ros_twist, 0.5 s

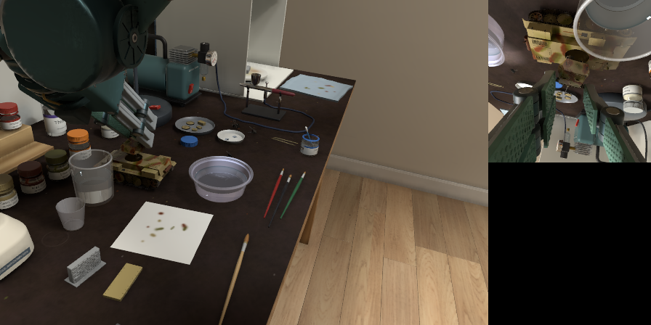R 609 -758 97, -52 -51 -69, 79 -60 -15, 37. Camera 717 -120 389, -41 -77 -48, -90 42 8

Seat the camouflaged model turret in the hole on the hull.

twist: {linear: {x: 0.003, y: 0.003, z: -0.028}, angular: {x: 0.00, y: 0.01, z: -0.01}}
gripper: {position: 0.035}
